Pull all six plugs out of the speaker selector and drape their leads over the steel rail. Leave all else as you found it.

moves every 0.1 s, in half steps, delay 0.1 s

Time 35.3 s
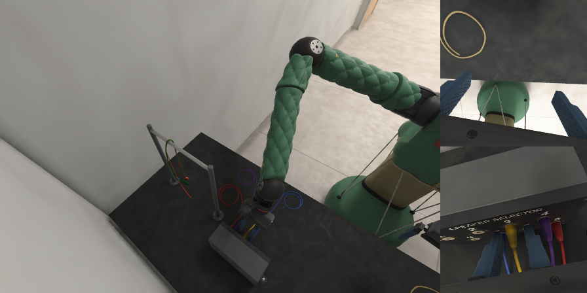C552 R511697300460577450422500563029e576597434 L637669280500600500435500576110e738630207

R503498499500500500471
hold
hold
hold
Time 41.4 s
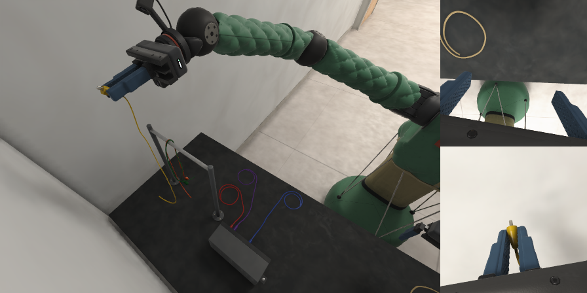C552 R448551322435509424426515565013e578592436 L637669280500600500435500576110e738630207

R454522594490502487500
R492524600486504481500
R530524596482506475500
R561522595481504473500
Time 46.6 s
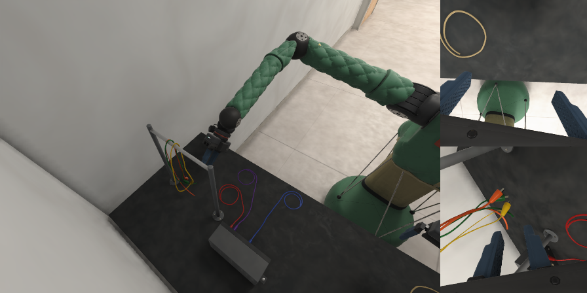C552 R477676363452563439555576535029e585617491 L637669280500600500435500576110e738631207

R584518424534454533500e484480459
R587518423532456532500e482480454
R592518423532454532500e482474448
R588518425532454532500
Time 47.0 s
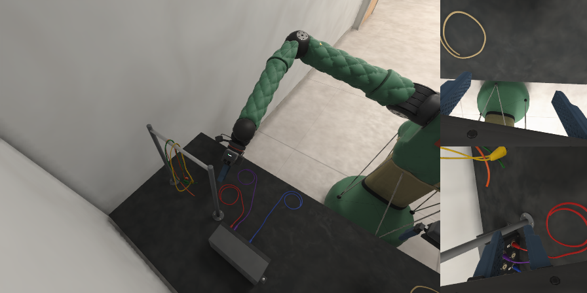C552 R493681348456567440519572567029e584614487 L637669280500600500435500576110e738631207

R586518425530456532500
R587520423532456532500
R584522424532456532500
R584520424532454532500
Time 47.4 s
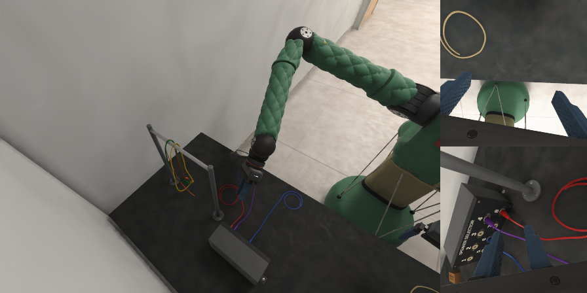C552 R511685332459571443479554581029e582605476 L637669280500600500435500576110e738631207

R578520430532454532500
R560518438532456532500
R538522438530456532500e487472398
R511532429529460529500e483484386
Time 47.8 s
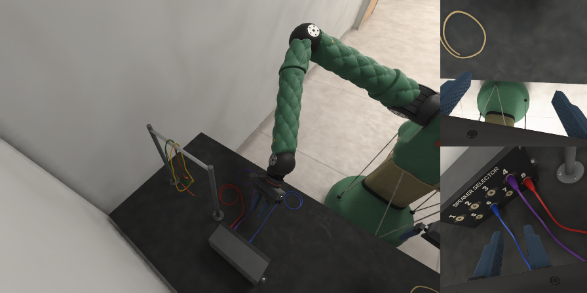C552 R524690318460574446443526578029e581596459 L637669280500600500435500576110e738631207

R492538428526464526500e483492377
R482532443520472521500
R482518469512482513500
R490504487506492507500
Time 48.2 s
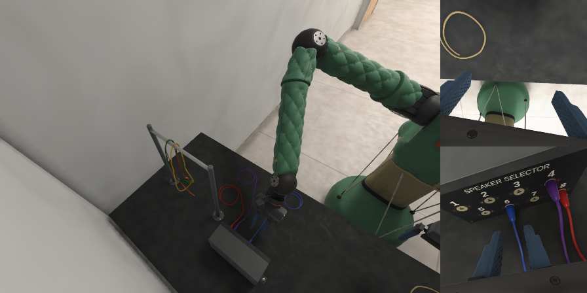C552 R522698305460577450424502565029e579592439 L637669280500600500435500576110e738630207

R499496497
hold
hold
R494512489
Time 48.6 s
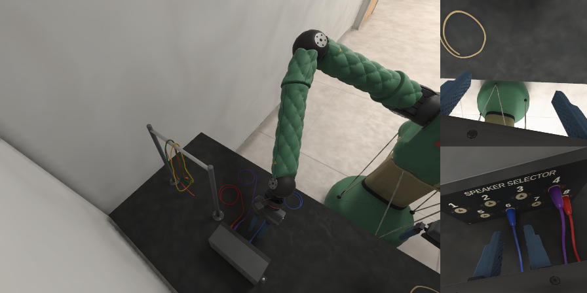C552 R521698304460577450422500563029e578592436 L637669281500600500435500576110e738630207

R484524476
R480528470
R481526473
R486516481
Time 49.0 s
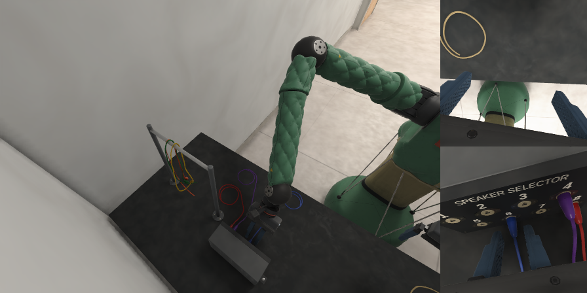C552 R517703299460577450422500563029e577595430 L637669280500600500435500576110e738630207

R494510489
R500502494
R501500498
hold
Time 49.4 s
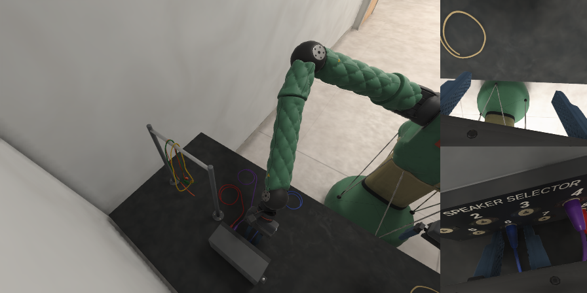C552 R516706297460577450422500563029e576597427 L637669280500600500435500576110e738630207

hold
hold
R504496500500500500471
hold
hold
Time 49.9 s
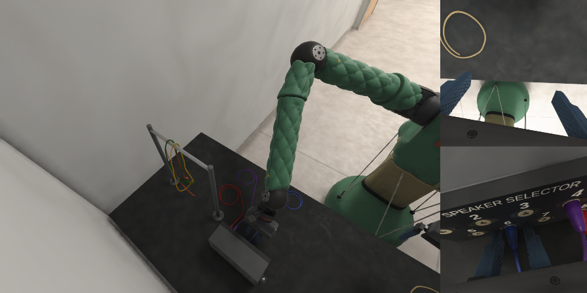C552 R515706297460577450422500563022e576597426 L637669280500600500435500576110e738630207

hold
R503496503
R506496507
R510496513
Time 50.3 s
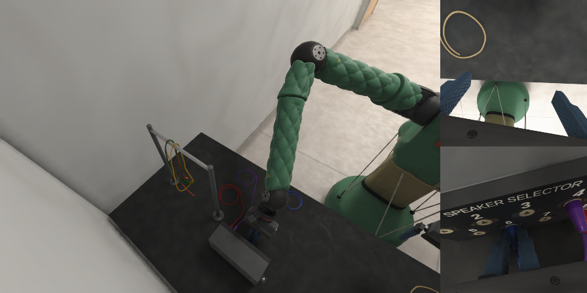C552 R516706296460577450422500563013e576597426 L637669280500600500435500576110e738630207

R517496517
R521496523
R521496523
R517498517
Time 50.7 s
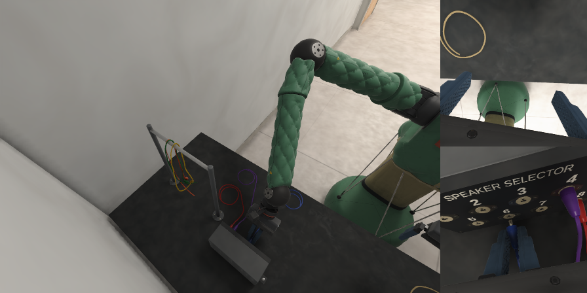C552 R518706300460577450422500563013e576596430 L637669281500600500435500576110e738630207

R510498508
hold
hold
hold
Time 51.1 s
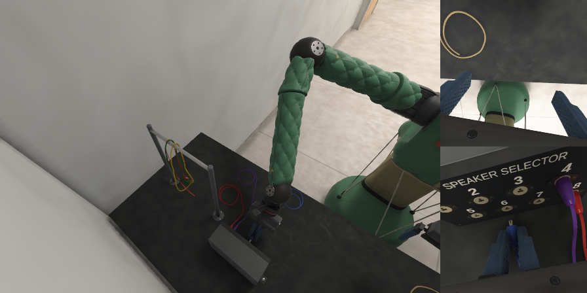C552 R519706302460577450422500563013e576596432 L637669280500600500435500576110e738630207

R507470505497500503500
R510440508493500506500
R513410512491500507500
R514394514490500509500
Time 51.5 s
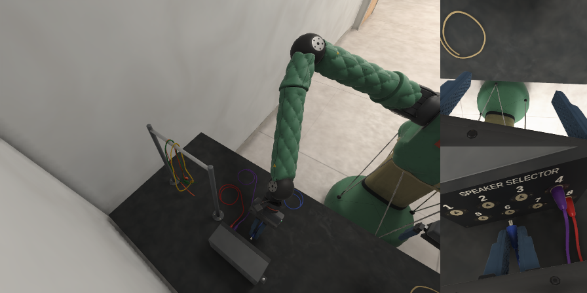C552 R520698303458574448423500563013e577594436 L637669280500600500435500576110e738630207

R516384515489500511500
R515382517487500510500
R516382515487498510500
R515382517487500510500
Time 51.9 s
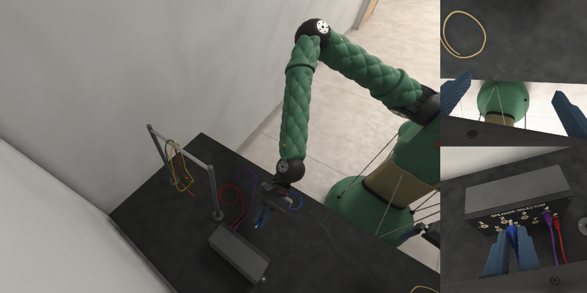C552 R523675306453566442422500563013e582588448 L637669280500600500435500576110e738630207

R516378515487500510500
R513376516487500510500
R512378513487500510500
R507378514487500510500
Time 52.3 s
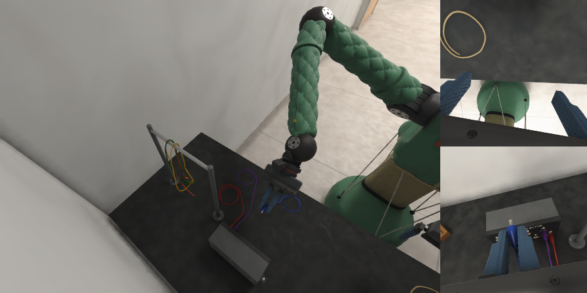C552 R525650309449557436422500563013e588583460 L637669280500600500435500576110e738631207

R504378512487500510500
R503378510487500510500e516488519
R499374508487500512500
R496376509487500510500
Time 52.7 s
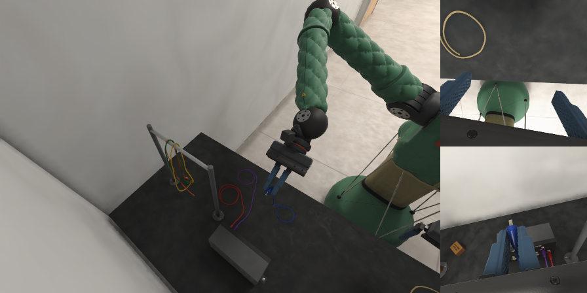C552 R526626312445547431422501563013e594579469 L637669280500600500435500576110e738631207

R493378508487500510500
R491376507489500511500
R487376506488500513500
R485378505487500510500
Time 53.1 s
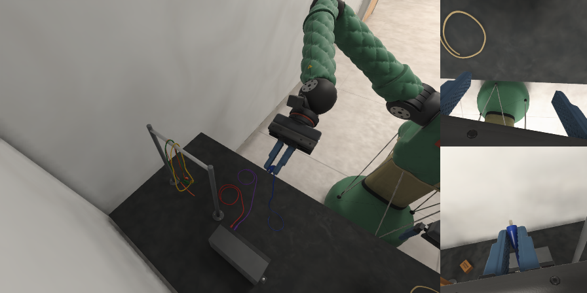C552 R523601314442537428422500563013e598575473 L637669280500600500435500576110e738631207

R481380503487502510500
R480380503487500510500e502486479
R480378501487500510500e498488478
R476380501487500512500
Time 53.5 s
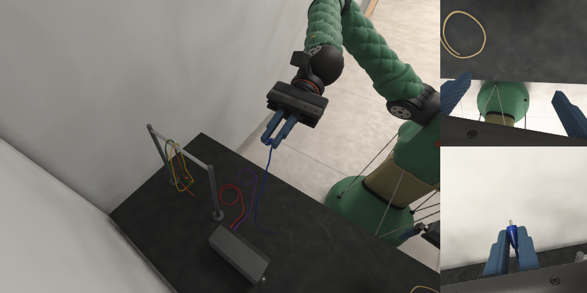C552 R519576314440527425422500563013e602570473 L637669280500600500435500576110e738631207

R469384492487502512500
R459388479485502511500
R445408461487502510500
R430430448
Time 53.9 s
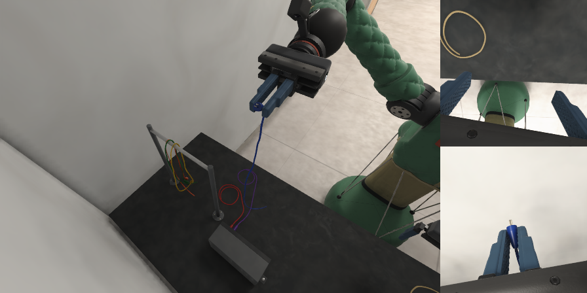C552 R511553311438515423422501563013e602567467 L637669280500600500435500576110e738631207

R420452436496504505500
R413468433496504505500
R406484449494504504500
R396492475493504501500
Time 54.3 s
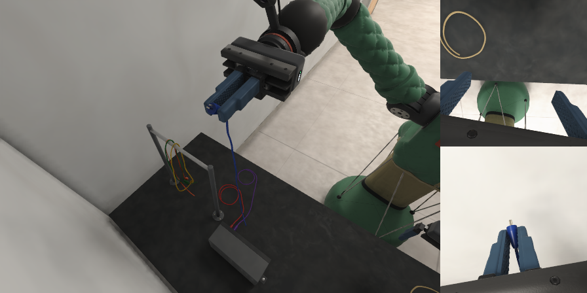C552 R493544299436511424424500564013e597565447 L637669280500600500435500576110e738631207

R394504511491504496500
R404516541490502492500
R411520566489502489500
R416522574489502489500
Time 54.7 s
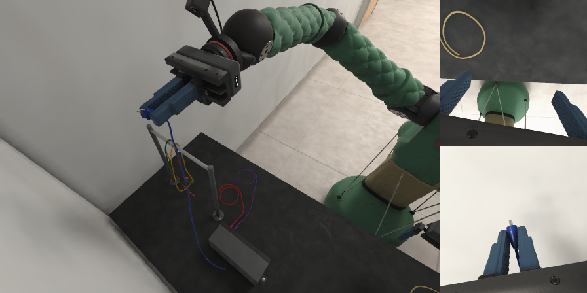C552 R471546302435509425425507566013e588576437 L637669280500600500435500576110e737630207

R418524575490502492500
R423526575490502492500
R442528580489502489500
R465528592489502485500
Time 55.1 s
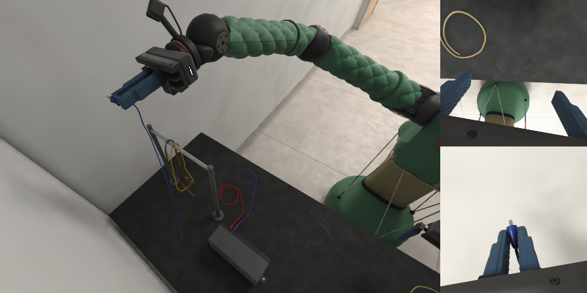C552 R453552318435509425427517566013e580589438 L637669280500600500435500576110e738630207

R506524597485504479500
R541524596483504474500
R566522589481504471500
R575528586481504471500
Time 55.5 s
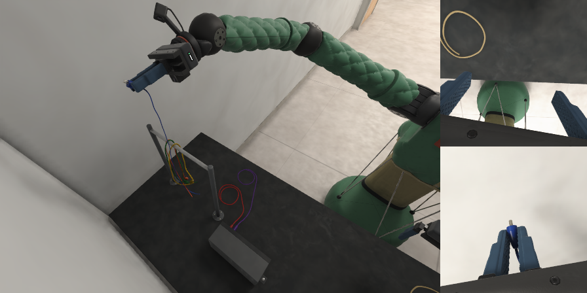C552 R455559338434510425433536565013e581593456 L637669281500600500435500576110e738630207

R579530583483504472500
R575534582483502472500
R572540578482502469500
R569550580480504468500
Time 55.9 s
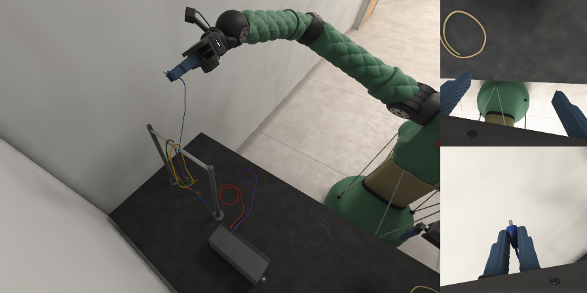C552 R470566355434513426444557560013e589595481 L637669280500600500435500576110e738631207

R566562572480504468500
R558572564481504467500e517566571
R544578550484508465500e513560555
R533580537486510464500
